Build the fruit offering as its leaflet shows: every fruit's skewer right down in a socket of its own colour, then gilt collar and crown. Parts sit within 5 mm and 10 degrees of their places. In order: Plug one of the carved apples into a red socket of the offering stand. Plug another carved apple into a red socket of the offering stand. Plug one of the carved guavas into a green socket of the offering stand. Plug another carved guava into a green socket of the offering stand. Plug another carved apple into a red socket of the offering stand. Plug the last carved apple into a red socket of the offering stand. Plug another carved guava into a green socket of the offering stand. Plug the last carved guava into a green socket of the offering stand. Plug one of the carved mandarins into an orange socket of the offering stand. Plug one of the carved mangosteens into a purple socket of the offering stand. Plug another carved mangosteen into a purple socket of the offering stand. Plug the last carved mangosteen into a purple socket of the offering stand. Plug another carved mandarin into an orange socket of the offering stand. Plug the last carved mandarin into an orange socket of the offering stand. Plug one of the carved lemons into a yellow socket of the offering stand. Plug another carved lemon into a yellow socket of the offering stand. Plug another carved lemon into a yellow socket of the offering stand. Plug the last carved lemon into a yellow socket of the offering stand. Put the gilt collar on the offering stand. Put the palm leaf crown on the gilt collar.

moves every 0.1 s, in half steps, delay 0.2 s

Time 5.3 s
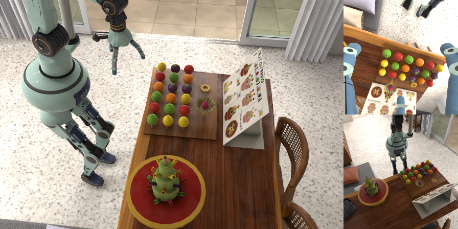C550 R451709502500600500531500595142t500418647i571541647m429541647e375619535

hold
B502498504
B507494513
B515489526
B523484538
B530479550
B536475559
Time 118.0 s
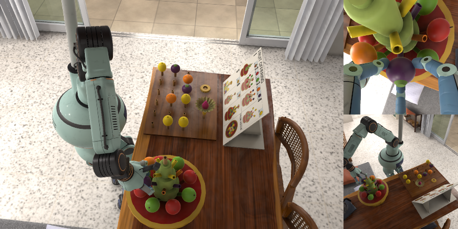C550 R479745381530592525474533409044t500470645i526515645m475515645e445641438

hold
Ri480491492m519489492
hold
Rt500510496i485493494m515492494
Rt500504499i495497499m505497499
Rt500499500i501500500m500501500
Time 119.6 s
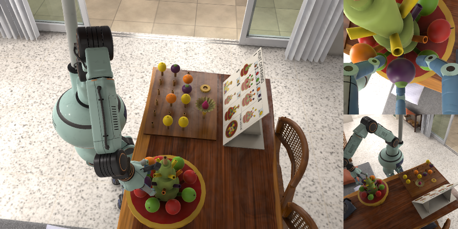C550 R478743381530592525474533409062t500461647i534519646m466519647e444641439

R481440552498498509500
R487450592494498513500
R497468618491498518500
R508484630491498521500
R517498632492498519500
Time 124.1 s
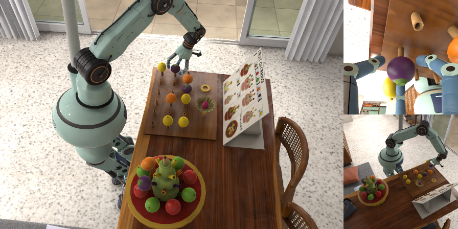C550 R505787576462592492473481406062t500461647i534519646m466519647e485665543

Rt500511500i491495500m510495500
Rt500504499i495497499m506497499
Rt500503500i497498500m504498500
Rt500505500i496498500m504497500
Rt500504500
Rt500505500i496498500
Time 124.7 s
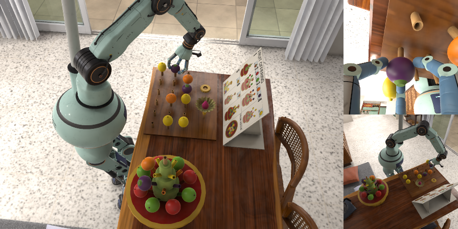C550 R505787576462592492473481406050t500466646i529517646m472516647e485665543

Rt500504498i494496497m507496497
Rt500511496i486491494m516491493
Rt500517493i478487489m523487488
Ri479488491m522488490
R502492501t500517494
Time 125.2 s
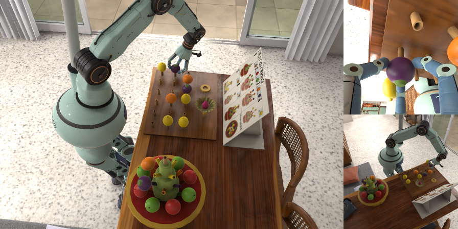C550 R505787576462592492473481406045t500469646i527515646m474515646e485665543

R502476501i479489491
R500458500
R500444500
R499446489
R495458468496500502500
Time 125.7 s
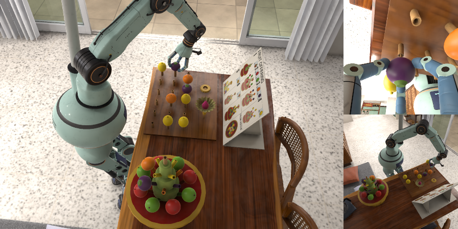C550 R505781576462592492473481406044t500470646i526515646m475515646e482660541

R491464438490500502500
R489462409486500501500
R489460390483500502500
R489460380482500503500
R490462379479500504500m521487490
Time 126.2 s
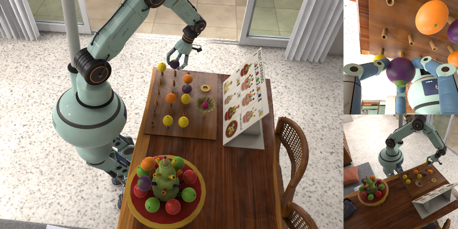C550 R503769560461591486472474407044t500470646i526515646m475515646e478649531

R491462377479500504500
R493464378482500503500
R494466377482500503500
R496470375482500503500
R497470374482498503500
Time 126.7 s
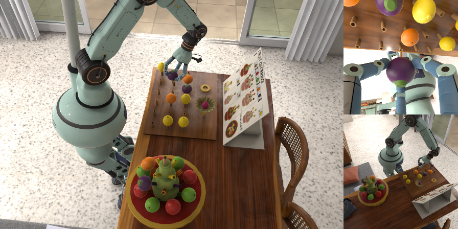C550 R501759527459587472473459413044t500470646i526515646m475515646e474639517

R498470375482498501500
R500472376482500501500
R498472375480500502500
R498474375482500503500
R501474375483498502500
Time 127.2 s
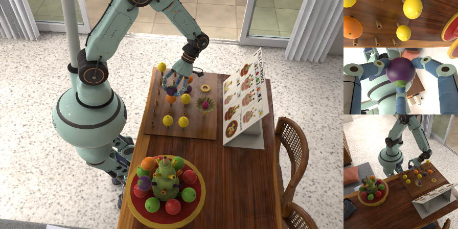C550 R501751493457581460473446420044t500470646i526515646m475515646e471634505

R501476375480498502500
R500476373479498501500
R500476373479498501500
R498476375479498501500
R498478375477498502500
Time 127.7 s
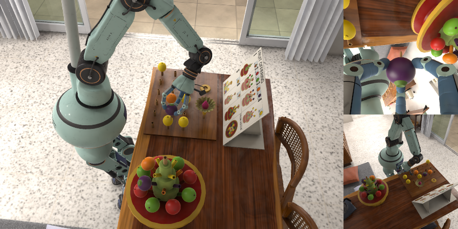C550 R501744459456573448474434429044t500470646i526515646m475515646e470633495

R497480377476498501500
R496480381476498501500i479490491m520487490
R494484400480498502500
R495492427486498501500
R498500455492498501500
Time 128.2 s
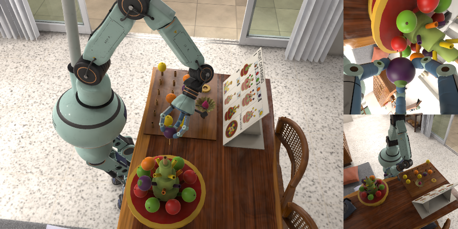C550 R500738426456562435475422443044t500470646i526515646m474515646e472635485

R499504476
R500504490
R500504497498500499500
R500502500
hold
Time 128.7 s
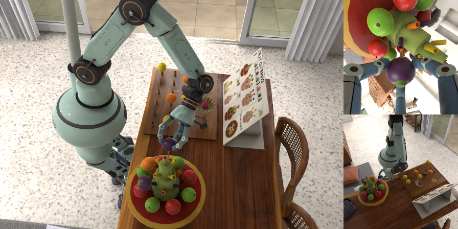C550 R499738417456558432475419447044t500470646i526515646m474515646e473636482

hold
R499508492502502501500
R498516483
R498520480502502501500
R497518482
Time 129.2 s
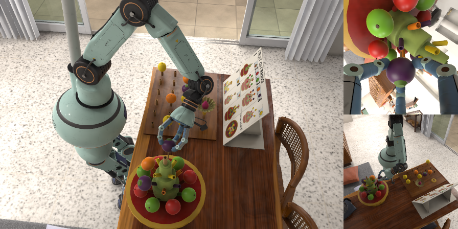C550 R499740415455558432475419447044t500470646i526515646m474515646e475638481

R497518482
R498518480
R500514484
R500510490
R499506494
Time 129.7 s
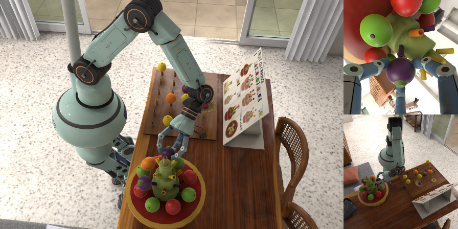C550 R499745410454558433475419447044t500470646i526515646m474515646e478641477

R498506496
R500504497
hold
hold
Rt500512496i485491494m517491494
Rt500504499i495497499m506497499
